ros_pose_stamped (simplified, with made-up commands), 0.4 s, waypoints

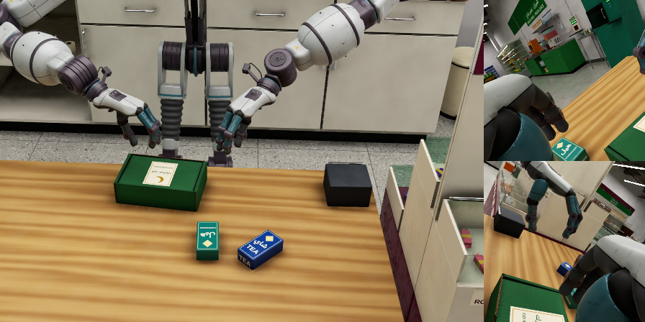R 589 -92 165, 14 33 -93, 45 82 36, 60, tips 22 17 153, 30 98 155, 6 98 154. L 628 153 188, 28 -28 -92, -82 43 -38, 69, tips 21 -13 153, 30 -103 154, 6 -103 155. Base. Camera 2080 186 1152, -82 0 -58, -2 100 2
right_pose: {position: {x: 0.5886, y: -0.0925, z: 0.1651}, orientation: {x: 0.242, y: 0.953, z: 0.181, w: 0.027}}
right_gripper: {position: 0.0602}
right_thumb: {thumb_x: 0.0217, thumb_y: 0.0173, thumb_z: 0.1531}
right_index: {index_x: 0.0297, index_y: 0.0977, index_z: 0.1547}
right_middle: {middle_x: 0.0057, middle_y: 0.0980, middle_z: 0.1544}
left_pose: {position: {x: 0.6279, y: 0.1530, z: 0.1885}, orientation: {x: -0.496, y: 0.845, z: -0.194, w: 0.052}}
left_gripper: {position: 0.0693}
left_thumb: {thumb_x: 0.0214, thumb_y: -0.0132, thumb_z: 0.1531}
left_index: {index_x: 0.0296, index_y: -0.1028, index_z: 0.1545}
left_middle: {middle_x: 0.0056, middle_y: -0.1030, middle_z: 0.1547}
base: {forward: 0.0000, left: 0.0000, turn_left: 0.000}

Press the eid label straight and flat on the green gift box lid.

right_pose: {position: {x: 0.5949, y: -0.1768, z: 0.2024}, orientation: {x: 0.241, y: 0.953, z: 0.181, w: 0.025}}
right_gripper: {position: 0.0601}
right_thumb: {thumb_x: 0.0215, thumb_y: 0.0170, thumb_z: 0.1530}
right_index: {index_x: 0.0297, index_y: 0.0982, index_z: 0.1547}
right_middle: {middle_x: 0.0057, middle_y: 0.0982, middle_z: 0.1543}
left_pose: {position: {x: 0.6278, y: 0.1530, z: 0.1880}, orientation: {x: -0.496, y: 0.845, z: -0.194, w: 0.052}}
left_gripper: {position: 0.0697}
left_thumb: {thumb_x: 0.0215, thumb_y: -0.0132, thumb_z: 0.1531}
left_middle: {middle_x: 0.0057, middle_y: -0.1025, middle_z: 0.1547}
